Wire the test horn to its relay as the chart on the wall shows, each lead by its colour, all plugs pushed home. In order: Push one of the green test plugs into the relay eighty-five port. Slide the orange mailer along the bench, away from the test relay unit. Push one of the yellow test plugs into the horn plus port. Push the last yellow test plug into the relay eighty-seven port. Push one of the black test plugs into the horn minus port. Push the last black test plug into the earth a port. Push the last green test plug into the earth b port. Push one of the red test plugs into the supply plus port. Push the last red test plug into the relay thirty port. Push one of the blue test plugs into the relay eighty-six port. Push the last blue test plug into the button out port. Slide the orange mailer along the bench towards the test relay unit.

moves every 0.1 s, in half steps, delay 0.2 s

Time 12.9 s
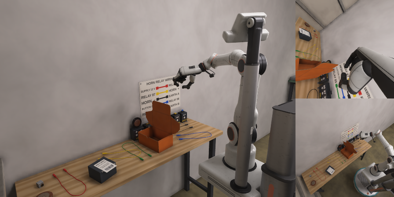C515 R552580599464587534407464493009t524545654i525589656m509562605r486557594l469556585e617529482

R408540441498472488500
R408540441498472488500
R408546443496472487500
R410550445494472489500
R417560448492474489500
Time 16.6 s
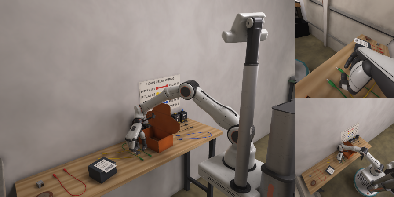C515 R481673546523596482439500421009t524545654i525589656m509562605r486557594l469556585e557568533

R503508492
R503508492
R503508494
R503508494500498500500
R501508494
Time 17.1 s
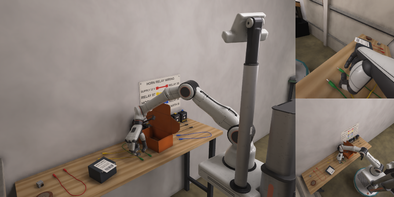C515 R481676545523596482439500421009t524545654i525589656m509562605r486557594l469556585e557568533

R501506494
R503506494
R503508494
R501508494
R501506494
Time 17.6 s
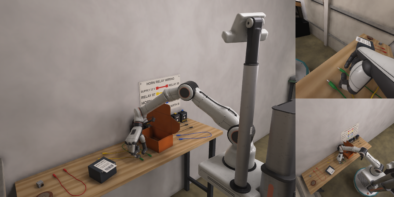C515 R481678544524596482440500420009t524545654i525589656m509562605r486557594l469556585e556569533

R503506492
R503508494
R501510496
R502510498500498502500
R502508498
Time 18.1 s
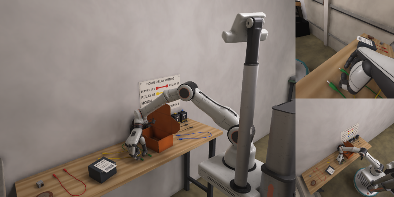C515 R481681542524595482440500420009t524545654i525589656m509562605r486557594l469556585e555570532

R502508500
R502508500
R502510500
R502498498
Rt499500501i500500501
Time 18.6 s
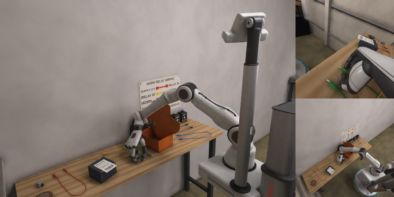C515 R481684542523596482440500420009t525545654i525589656m509562605r486557594l469556585e554571533

hold
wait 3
Rt500502500i500498500
Rt500505500i501495500
hold
R502500500i500495500
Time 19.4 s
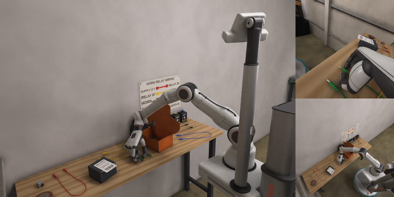C515 R480684542523596482440500420007t525546655i525587657m509562605r486557594l469556585e554571533

Rt500502500i500495500
Rt499502500i500495500
Rt499503500i500495500
Rt500507497i501492496m500500499r500500499l501500499
Rt503518490i504483489m500500496r500500496l501500496
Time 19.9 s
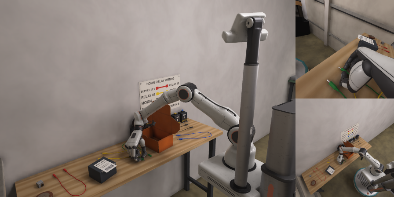C515 R480684542523596482440500420000t525551655i526580657m509562605r486557594l469556585e554571533

Rt505527483i506474481m500500495
Rt504524486i503477484m500500495r500500496l501501496
Rt504522489i500480489m500500495r500500496l501501496
Rt504517492i502484492m500500496r500500496
Rt503513494i502487494m500500496r500501496l500501497
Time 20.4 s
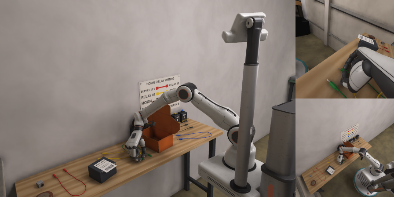C515 R480684542523596482440500420000t523553653i527578655m509562599r486557589l470557580e554571533

Rt504512494i502488494m500500496r500501496l500501497
Rm500500496r500501496l500501497
Rt503515492i503486491m500500496r499501496l500501497
Rt503519490i503482489m500501497r499501497l500501497
R502494498t504523488i504478486m500502498r499502498l500501498
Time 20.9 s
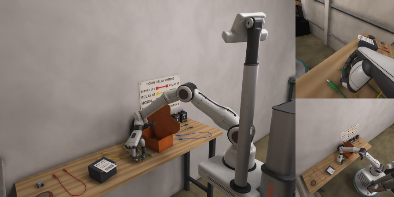C515 R480684542523596482440500420000t525553654i527578656m509562592r486558582l470558574e554571533

R502486498t505526486i505476484r500502499
R505464497500502500500t504523487i505479486m500502498r500502499
R507440493498504500500t504519490i504482489m500501497r500502498l500501498
R516418478494512497500t503514493i503486492m500501497
R524404461491524494500t503513493i503487492m500500499r499502499l500500499
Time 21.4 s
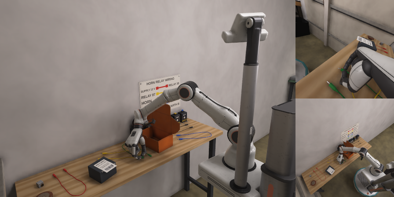C515 R481679542523596482439499420000t525554654i526578656m509564588r486560579l469560572e555569532

R533404447489532492500t503517491i503484490m500500501r499501500l501499501
R540410440485536490500t503520489i503481488m500499502
R538410439483538491500t504523487i501478485r500500501
R535404445483538491500t505526484i500476483
R527396456483534493500t506528482i504474481
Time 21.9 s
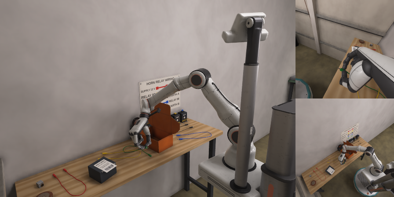C515 R488654528522592467420497440000t524553654i530578656m509564588r485562579l469560571e570550523

R519390469485530495500
R511386480486528496500
R506384487488524498500i506474482
R505382493490522500500
R505382495490522500500
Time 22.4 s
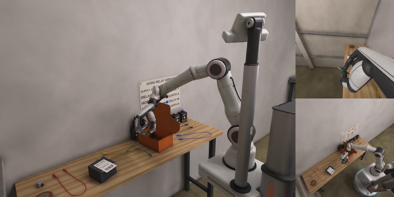C515 R493624518512585449406494468000t525553654i526578656m509564588r486562579l469559572e590535510

R505380497490522500500
R504380501490520500500
R506384503492520501500
R505382505492520501500
R507382507491520503500
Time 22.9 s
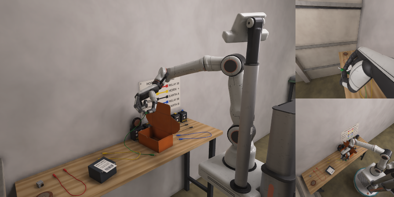C515 R493592516499581441401491489000t525553654i526578656m509564588r486562579l469559572e604530500

R509384509491522503500
R510384512491522503500
R512382514491522505500
R516384517491522505500
R517384519489522504500
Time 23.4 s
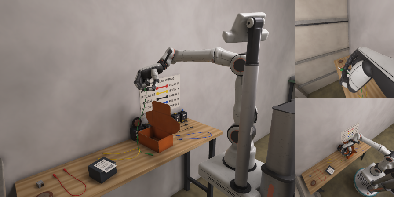C515 R494559518485576436401489510000t525553654i526578656m509564588r486562579l469559572e613529493

R521386524489524502500
R526390526491524503500
R528400525493524505500
R526418524493520503500
R523438520495516503500
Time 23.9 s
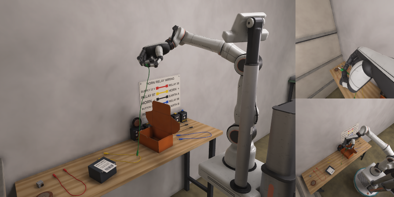C515 R499528524468569435406488533000t525553654i526578656m509564588r486562579l469559572e617529490

R518458517496512501500
R513476508
R506492503
Ri506475483
Rt505524485i505479486m500501499r500501499
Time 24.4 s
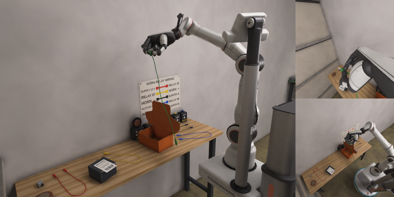C515 R503515528460567437411488544000t525553654i526578656m509564588r486562579l469559572e618529488

Rt504520488i504482489m500501497r500501497l500501498
Rt503516491i503486492m500501497
R502500500t503513493i502489494m500500499l500501499
Rm500500502r500500501l501500501
R504500501
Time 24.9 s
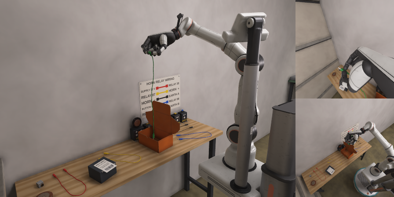C515 R503515528460566437411488544000t525553654i527578656m509565585r486562577l468561570e618529489

hold
Rm500499501l501499501
hold
hold
hold
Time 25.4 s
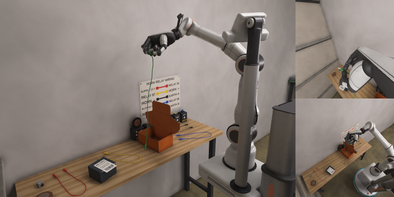C515 R503515529460566437411488544000t525553654i526578656m509564588r486562578l469560571e618529489

hold
hold
hold
hold
hold
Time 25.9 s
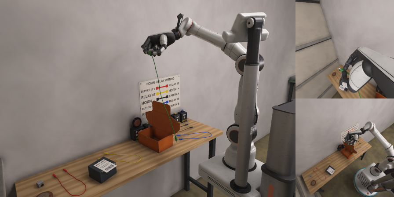C515 R503515529460566437411488544000t525553654i526578656m509564588r486562578l469560571e618529489

hold
hold
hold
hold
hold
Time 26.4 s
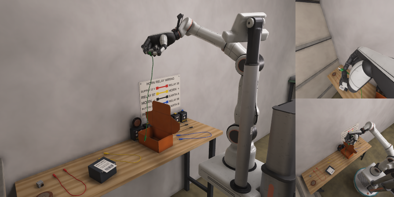C515 R503515529460566437411488544000t525553654i526578656m509564588r486562578l469560571e618529489

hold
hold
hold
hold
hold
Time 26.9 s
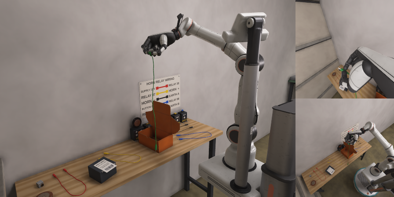C515 R503515529460566437411488544000t525553654i526578656m509564588r486562578l469560571e618529489

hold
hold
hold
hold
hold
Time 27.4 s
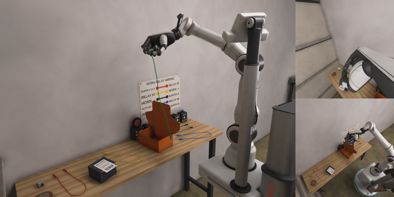C515 R503515529460566437411488544000t525553654i526578656m509564588r486562578l469560571e618529489

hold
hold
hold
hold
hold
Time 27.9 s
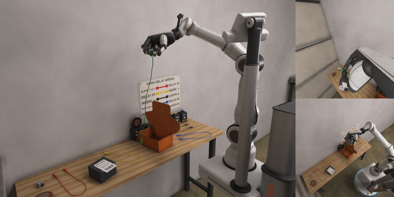C515 R503515529460566437411488544000t525553654i526578656m509564588r486562578l469560571e618529489

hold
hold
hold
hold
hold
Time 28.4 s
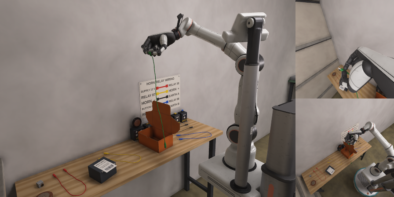C515 R503515529460566437411488544000t525553654i526578656m509564588r486562578l469560571e618529489

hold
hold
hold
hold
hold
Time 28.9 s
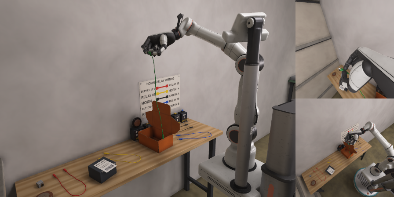C515 R503515529460566437411488544000t525553654i526578656m509564588r486562578l469560571e618529489

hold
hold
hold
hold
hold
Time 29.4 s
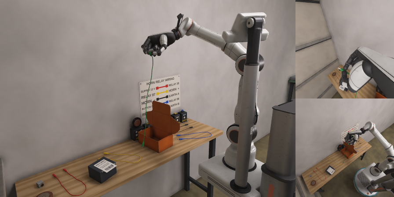C515 R503515529460566437411488544000t525553654i526578656m509564588r486562578l469560571e618529489

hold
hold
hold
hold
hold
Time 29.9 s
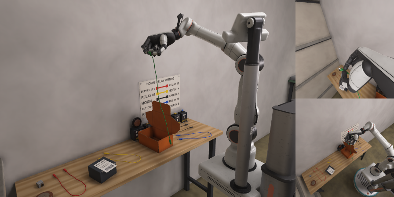C515 R503515529460566437411488544000t525553654i526578656m509564588r486562578l469560571e618529489

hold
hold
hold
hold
Rt503514492i502489495m500500501r499499501l500500501
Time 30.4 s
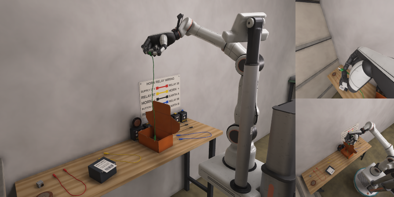C515 R503515529460566437411488544000t525553654i526578656m509564588r486562578l469560571e618529489

hold
hold
hold
hold
hold
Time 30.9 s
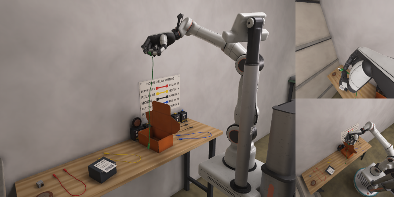C515 R503515529460566437411488544000t526553654i526578657m509564589r485561580l468560572e618529489

hold
hold
hold
hold
hold
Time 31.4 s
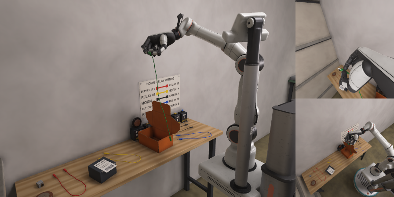C515 R503515529460566437411488544000t526553654i526578657m509564589r485561580l468560572e618529489

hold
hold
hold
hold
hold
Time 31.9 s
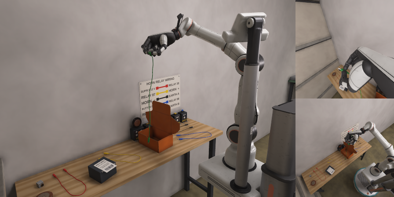C515 R503515529460566437411488544000t526553654i526578657m509564589r485561580l468560572e618529489

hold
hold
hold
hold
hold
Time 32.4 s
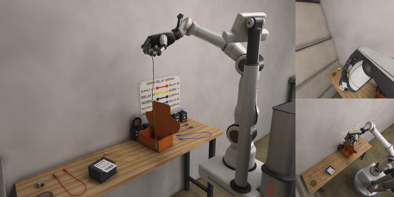C515 R503515529460566437411488544000t526553654i526578657m509564589r485561580l468560572e618529489

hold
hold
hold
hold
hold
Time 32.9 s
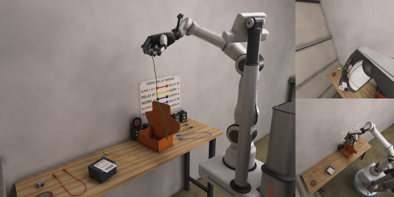C515 R503515529460566437411488544000t526553654i526578657m509564589r485561580l468560572e618529489

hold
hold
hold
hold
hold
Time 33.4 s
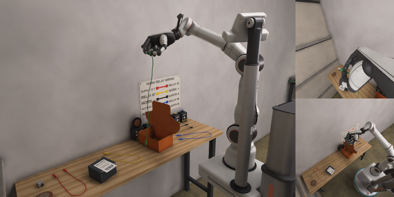C515 R503515529460566437411488544000t526553654i526578657m509564589r485561580l468560572e618529489

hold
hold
Rt501514492i502489494
hold
hold
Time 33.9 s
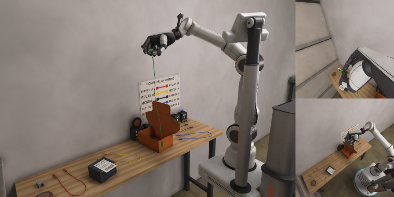C515 R503515529460566437411488544000t526553654i526578657m509564589r485561580l468560572e618529489

hold
hold
hold
hold
hold
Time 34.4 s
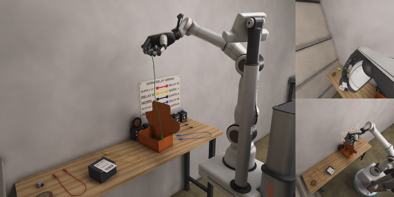C515 R503515529460566437411488544000t525553654i526578657m509564589r485561580l468560572e618529489

hold
hold
hold
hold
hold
